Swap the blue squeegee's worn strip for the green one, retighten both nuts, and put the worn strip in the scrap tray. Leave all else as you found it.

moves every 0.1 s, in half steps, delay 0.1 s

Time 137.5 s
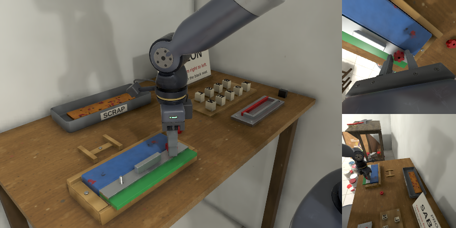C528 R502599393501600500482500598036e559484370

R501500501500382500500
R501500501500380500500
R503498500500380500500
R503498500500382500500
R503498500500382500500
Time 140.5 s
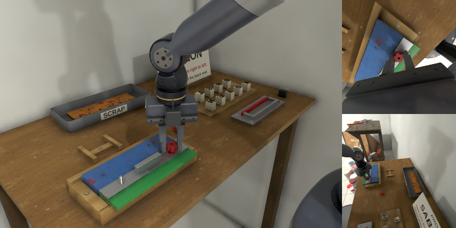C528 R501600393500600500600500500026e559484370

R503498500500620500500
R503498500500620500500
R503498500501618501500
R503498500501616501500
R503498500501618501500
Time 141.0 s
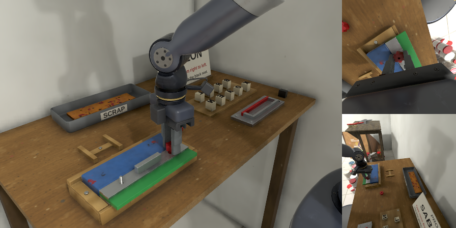C528 R501600393500600500545500411026e559484370

R503498500501618501500
R503498500500618500500
R503498500500618500500
R503498500503616500500
R503498500501616499500
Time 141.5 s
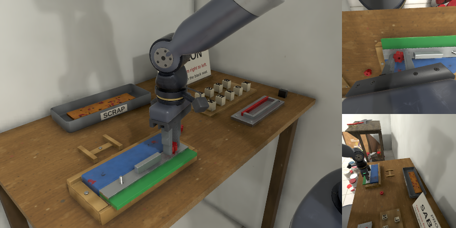C528 R501600393500600499442499419026e559484370

R503498500500618500500
R503498500500618500500
R504498499500618500490
R504498499500616500500
R504498499500598500500
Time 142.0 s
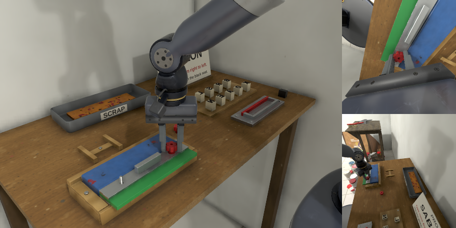C528 R501600393500600500401500514026e559484370

R503498500500578500500
R503498500500550500500
R503498500500526500500
R504498499500512500500
hold
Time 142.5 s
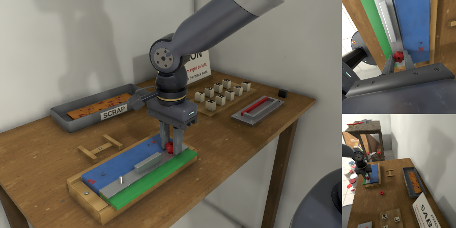C528 R501600393500600500426500567026e559484370

hold
R503498500500502500511
hold
R503498500
hold
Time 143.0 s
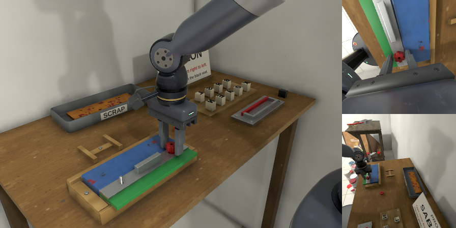C528 R501600393500600500428500569037e559484370

R503496500
R501480501
R501464501500498500503
R503462511500488500500
R505470526500474500500
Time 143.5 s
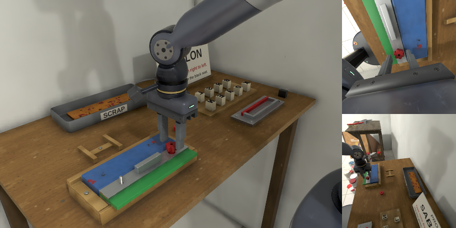C528 R502595393500600500427500568040e561483369

R506482550500448500500
R508496570500426500500
R512504588500408500500
R513504598500396500500
R513502598500394500500
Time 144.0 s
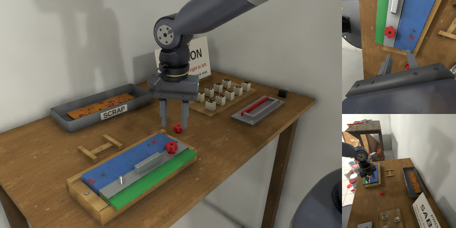C528 R503592410500600500401500512040e562484375

R513502592501398499500
R512504582501410499500
R510508568500424500500
R507520551500442500500
R505532534500462500500
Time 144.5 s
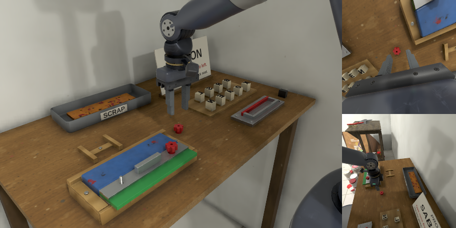C528 R506594432500600500424500435040e560489387

R502542517501480501500
R501542504
R503532500
R503522500500500500500
R501510499
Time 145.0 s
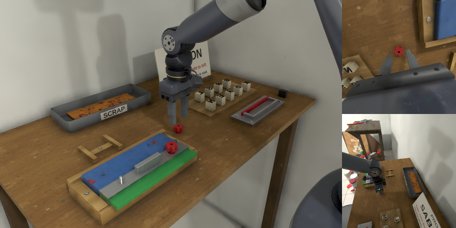C528 R506604436500600500433500426040e556494392

hold
hold
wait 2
R503514497
R503528497500500500496
R503532497
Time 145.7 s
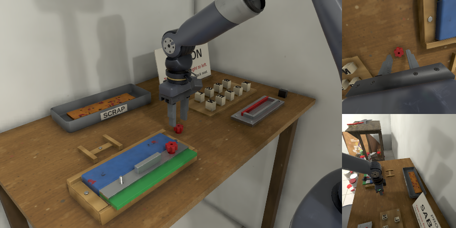C528 R506606435500600500433500426040e555495393

R503524500
R503512500
hold
R501498499
R501498499500500500482
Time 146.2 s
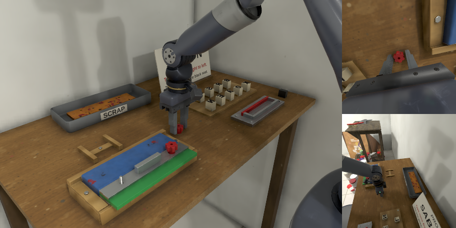C528 R506612435500600500433500426036e553498395

hold
hold
hold
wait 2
R500478500
R500454500
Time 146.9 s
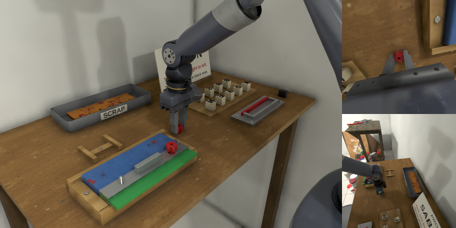C528 R506612435500600500433500426026e553498394

R501430499500498500500
R502420493500492500500
R493428479500476500500
R485446461500456500500
R476468440500432500500
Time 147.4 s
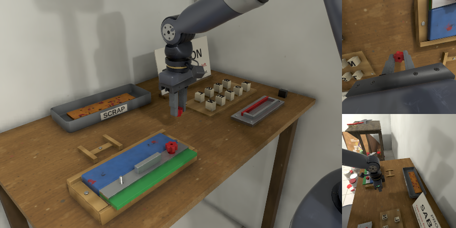C528 R505595433500600500440500420026e559491388

R470486421500410500500
R464496410500396500500
R464498407500390500500
R464498404499388499500
R463498403497388500500
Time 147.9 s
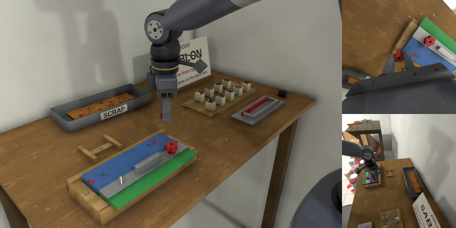C528 R497591413500600501519501402026e558487378

R462500401499386501500
R463500403499386501500
R466498409500392500500
R467498413500396500500
R468498420500406500500
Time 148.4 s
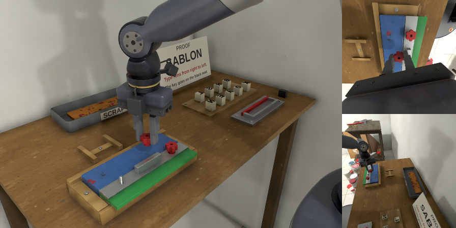C528 R487591387500600500594500466026e554487367

R472500430497418500500
R478502439497436500500
R480504447499456501500
R484504457500476500500
R490506466
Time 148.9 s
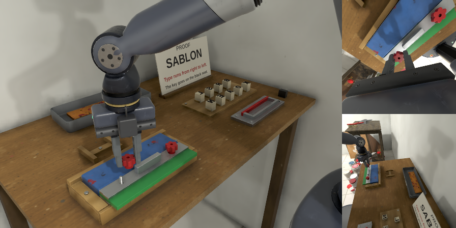C528 R479592368500600500594500534026e549489360

R492506474499498501500
R495504483
hold
hold
hold
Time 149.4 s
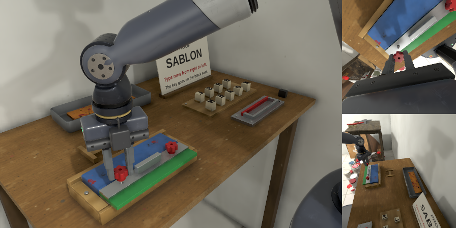C528 R476593362500600500592500538026e547490357

hold
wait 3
R498500513
R497502523
R498506521
R500508511
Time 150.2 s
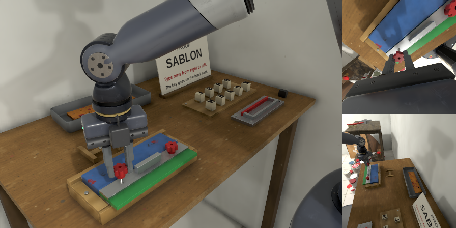C528 R476594365500600499593500538026e547490358

R500512506
R501514501
R503516500
R503516500
R503510500
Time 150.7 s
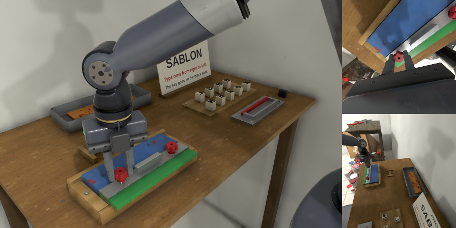C528 R475598366500600500593500538026e545492359

hold
R503502500
hold
R503502500500508500500
R503502500500548500500
R503502500500590500500
R503502500500610500500
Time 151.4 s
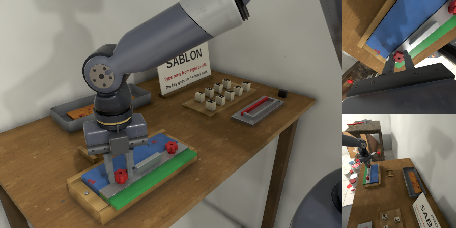C528 R475598366500600500597500524026e544492359

R501502501500614500500
R501502501500616500500
R501502501500618500500
R501502501500618500500
R501502501500618500500
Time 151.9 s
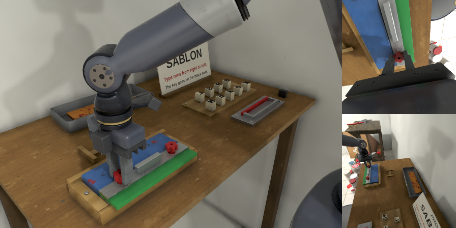C528 R476598366500600500570500429026e544492359

R501502501500616500500
R501502501500616500500
R501502501500616500500
R500502503500614500500
R500502503500616500500
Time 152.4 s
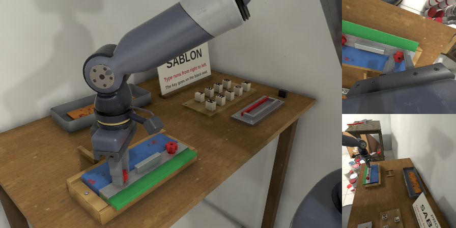C528 R476598366500600500471500404026e544492359

R500502503500616500500
R503502503500618500500
R503502503500618500500
R503502503500616500500
R503502503500616500500
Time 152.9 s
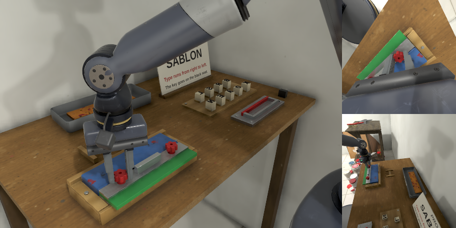C528 R475598366500600500402500480026e544492359

R503502503501616499500
R503502503500616500500
R503502503500616500500
R503502503501612499500
R503502503500598500500
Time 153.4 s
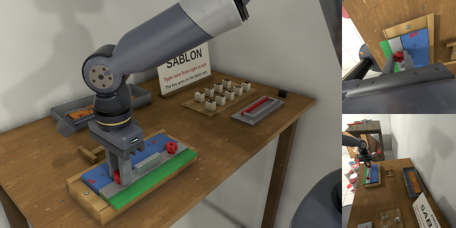C528 R475598366500600500435500576026e544492359

R504502502500578500500
R504502502501550499500
R504502502500526500510
hold
hold
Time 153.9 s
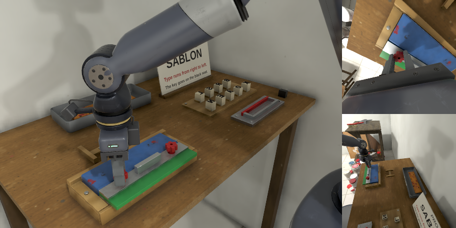C528 R475598366500600500490500600028e544492359

hold
hold
hold
R503498500500450500500
R503498500500402500500
R501498501500384500500
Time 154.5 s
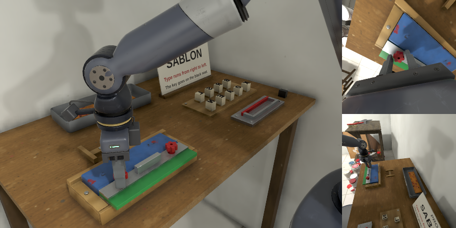C528 R475599366500600500477500597036e544493359

R501498501500380500500
R503498500500378500500
R503500500500380500500
R503500500500380500500
R503498500500380500500
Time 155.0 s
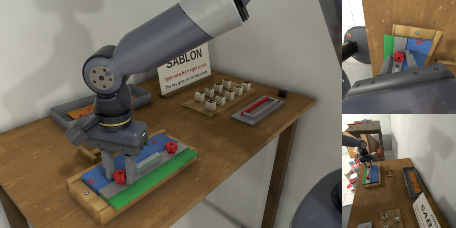C528 R475599366500600500403500523036e544493359

R503498500500380500500
R501498501500382500500
R501498501500380500500
R501498501500382500500
R503498500500380500500
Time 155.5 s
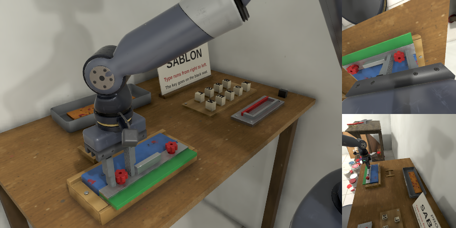C528 R475599366500600500436500423036e544492359

R503498500500380500500
R503498500500380500500
R503500500500382500500
R503500500501380499500
R501498501501382499500
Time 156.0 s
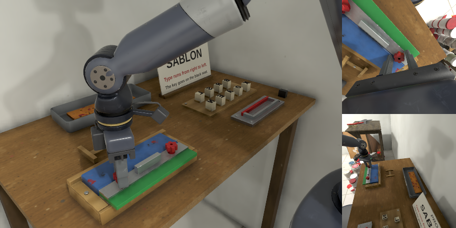C528 R476599366500600500541500409036e544492359

R500498500500380500500
R503498500500378500500
R503498500500380500500
R503498500500384500500
R501500501500400500500
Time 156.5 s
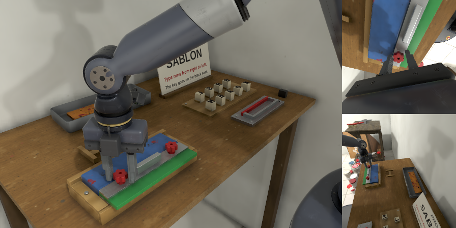C528 R476599366500600500600500497036e544492359

R503498500500420500500
R503498500500450500500
R503498500500476500482
R501500501500492500500
hold
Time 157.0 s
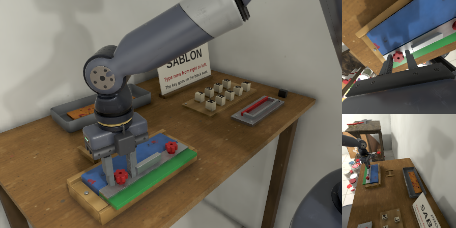C528 R476599366500600500583500556032e544492359

hold
R503498500500508500500
R503498500500550500500
R503498500500594500490
R503498503500616500500
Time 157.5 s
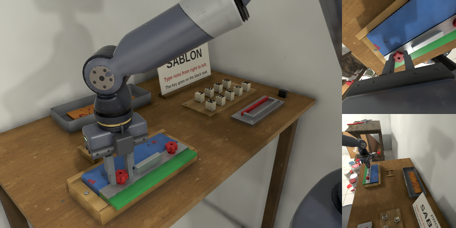C528 R476599366500600500590500544026e544492359

R503498503500618500500
R504498502500618500500
R504498502500620500500
R504498502500620500500
R504500502500620500500
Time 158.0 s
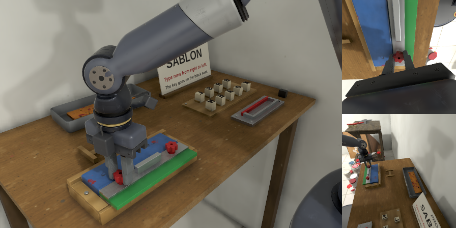C528 R475599366500600500580500440026e544492359

R504500502501620501500
R504500502501620501500
R504500502500622500500
R504500502500620500500
R504498502503618500500
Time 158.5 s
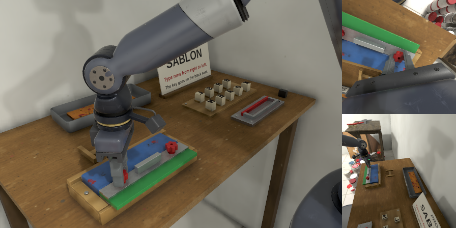C528 R475599366500600499481499402026e544493359

R504498502501618499500
R504500502500620500500
R504500502503618500500
R504498502501620499500
R503498500500618500500
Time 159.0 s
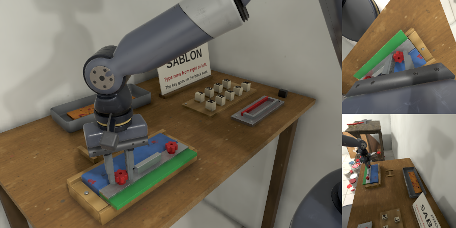C528 R475599366500600500403500474026e544492359

R503498500500620500500
R503498500500620500500
R503498500500618500500
R503500500500616500500
R503498500500602500500
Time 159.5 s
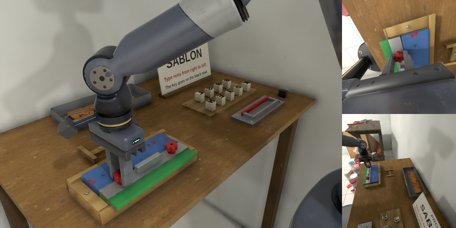C528 R476599366500600500434500575026e544492359

R503498500500580500500
R503498500500550500500
R503498500500526500510
R501498501500510500500
hold
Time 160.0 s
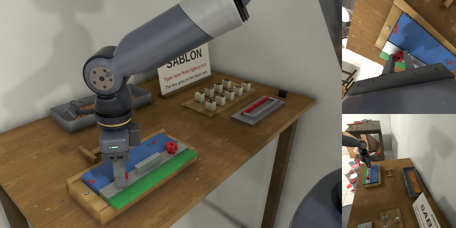C528 R476599366500600500491500600027e544492359

hold
R503500500
hold
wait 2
R503498500500450500500
R503498500500400500500
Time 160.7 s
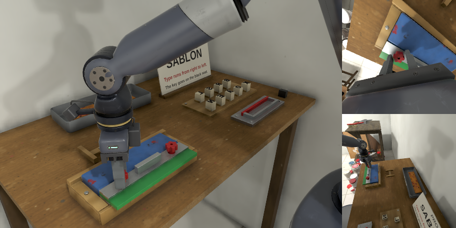C528 R476599366500600500487500599036e544493359

R503498500500382500500
R503498500500380500500
R501498501500380500500
R501498501500382500500
R503498500500380500500
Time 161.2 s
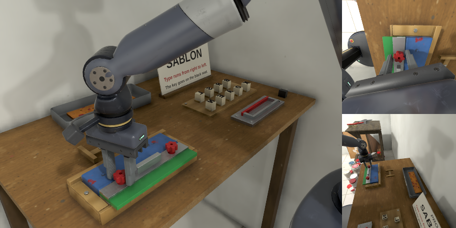C528 R476599366500600500406500534036e544493359

R503498500500380500500
R503498500500382500500
R501498501500382500500
R501498501499380499500
R503498500499380499500
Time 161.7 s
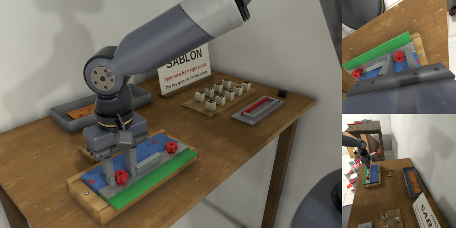C528 R476599366500600500428500431036e544492359

R503500500500380500500
R503500500500382500500
R501498499500382500500
R501498499500380500500
R503498500500380500500
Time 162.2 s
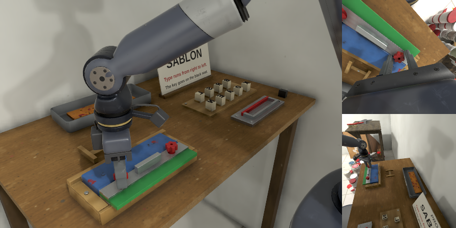C528 R476599366500600500531500405036e544492359

R501498501500380500500
R501498501500380500500
R503500500500380500500
R503500500500380500500
R503498500500382500500
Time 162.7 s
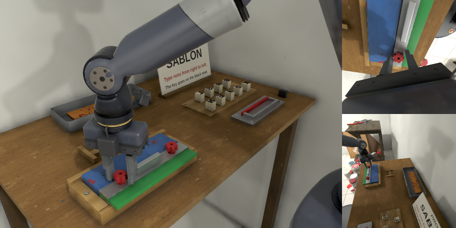C528 R476599366500600500599500486036e544492359

R503498500500400500500
R503498500500420500500
R501498501500450500500
R501498501500474500482
hold
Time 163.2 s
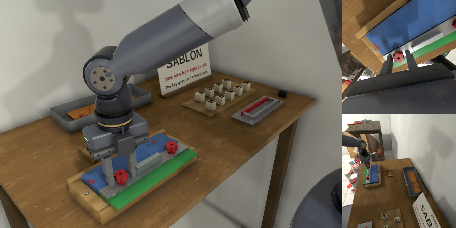C528 R476599366500600500583500555035e544492359

hold
hold
R504498502500508500500
R504498502500550500500
R504498502500594500500
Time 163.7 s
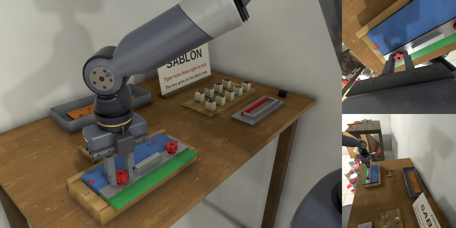C528 R476599366500600500586500552026e544492359

R504498502500616500500
R504498502500622500500
R504498502500622500500
R504498502501622501500
R504498502501624501500
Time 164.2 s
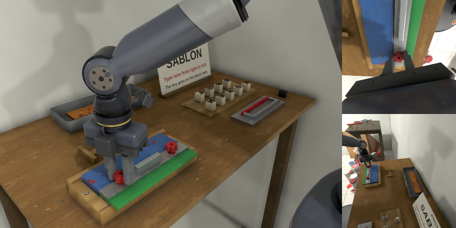C528 R475599366500600500587500451026e544493359

R504498502500624500500
R504498502500622500500
R506498500501620501500
R506498500503620500500
R506498500501622499500
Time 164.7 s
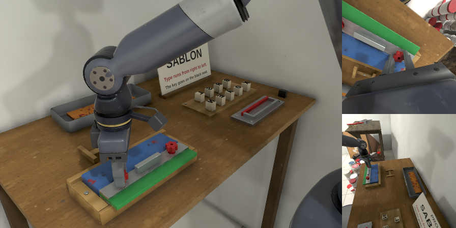C528 R475599366499600500493500400026e544492359

R506498500500622500500
R506498500501622499500
R506498500501622499500
R506498500501622499500
R506498500501620499500
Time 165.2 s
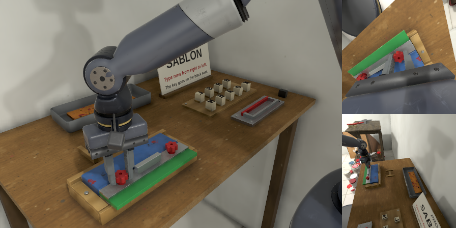C528 R475599366500600500407499462026e544492359

R506498500501622499500
R506498500500622500500
R504498499500622500500
R504498499500622500500
R504498499500618500500
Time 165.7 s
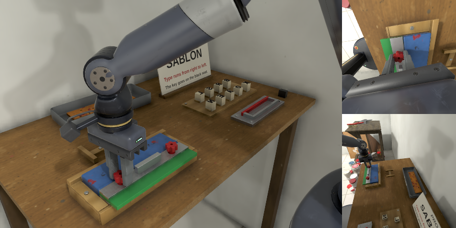C528 R476599366500600500425500567026e544492359

R503498500500602500500
R503498500500584500500
R503498500500552500500
R503498500500526500510
R503498500500510500500
